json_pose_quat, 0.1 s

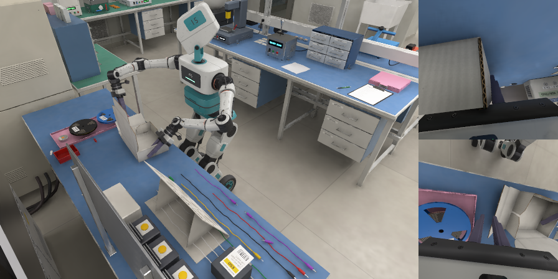R 543 -237 895, 7 35 -93, -2 94 35, 23. L 606 168 826, 82 -10 -57, 12 99 0, 13. Base. Camera 1125 1333 1909, -51 -60 -62, -76 65 0
{"right": {"position": [0.543, -0.237, 0.895], "rotation": [0.038, -0.002, 0.983, 0.178], "gripper": 0.023}, "left": {"position": [0.606, 0.168, 0.826], "rotation": [0.464, 0.051, 0.884, -0.029], "gripper": 0.013}, "base": [0.000, 0.000, 0.000]}

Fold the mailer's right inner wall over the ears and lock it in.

{"right": {"position": [0.552, -0.238, 0.857], "rotation": [0.036, 0.045, 0.972, 0.229], "gripper": 0.019}, "left": {"position": [0.609, 0.171, 0.808], "rotation": [0.485, 0.046, 0.873, -0.025]}}
